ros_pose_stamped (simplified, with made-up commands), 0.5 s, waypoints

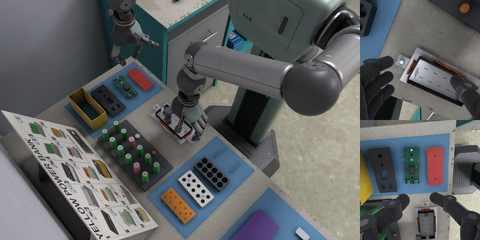R 437 -261 158, 0 1 -100, -100 0 0, 28, tips 0 -24 145, 23 99 132, 0 22 147, -23 99 132. L 439 3 60, 2 1 -100, 40 -92 0, 81, tips 0 53 145, 23 -45 147, 0 -46 146, -23 -45 147. Base. Camera 853 336 968, -40 -34 -85, -72 69 6
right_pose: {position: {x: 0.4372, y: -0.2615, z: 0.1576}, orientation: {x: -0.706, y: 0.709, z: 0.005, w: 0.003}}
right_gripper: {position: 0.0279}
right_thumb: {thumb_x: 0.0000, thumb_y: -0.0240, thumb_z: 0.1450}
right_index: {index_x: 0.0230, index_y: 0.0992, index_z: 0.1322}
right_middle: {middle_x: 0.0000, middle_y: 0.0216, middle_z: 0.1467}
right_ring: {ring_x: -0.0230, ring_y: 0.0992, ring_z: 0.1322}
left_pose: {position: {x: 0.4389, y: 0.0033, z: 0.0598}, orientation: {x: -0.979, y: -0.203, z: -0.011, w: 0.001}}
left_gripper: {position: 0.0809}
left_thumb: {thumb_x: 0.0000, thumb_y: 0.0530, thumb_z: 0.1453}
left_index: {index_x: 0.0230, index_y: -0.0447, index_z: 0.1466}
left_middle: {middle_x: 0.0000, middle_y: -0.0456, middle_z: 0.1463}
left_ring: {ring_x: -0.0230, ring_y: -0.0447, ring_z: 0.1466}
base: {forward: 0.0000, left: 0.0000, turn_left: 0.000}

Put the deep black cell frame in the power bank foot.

right_pose: {position: {x: 0.4373, y: -0.2615, z: 0.1576}, orientation: {x: -0.706, y: 0.709, z: 0.004, w: 0.003}}
right_thumb: {thumb_x: 0.0000, thumb_y: -0.0240, thumb_z: 0.1455}
right_index: {index_x: 0.0230, index_y: 0.1022, index_z: 0.1293}
right_middle: {middle_x: 0.0000, middle_y: 0.0222, middle_z: 0.1460}
right_ring: {ring_x: -0.0230, ring_y: 0.1022, ring_z: 0.1294}
left_pose: {position: {x: 0.4486, y: 0.0550, z: 0.0558}, orientation: {x: -0.925, y: -0.381, z: -0.009, w: 0.003}}
left_gripper: {position: 0.0671}
left_thumb: {thumb_x: 0.0000, thumb_y: 0.0446, thumb_z: 0.1453}
left_index: {index_x: 0.0230, index_y: -0.0371, index_z: 0.1467}
left_middle: {middle_x: 0.0000, middle_y: -0.0373, middle_z: 0.1463}
left_ring: {ring_x: -0.0230, ring_y: -0.0371, ring_z: 0.1467}
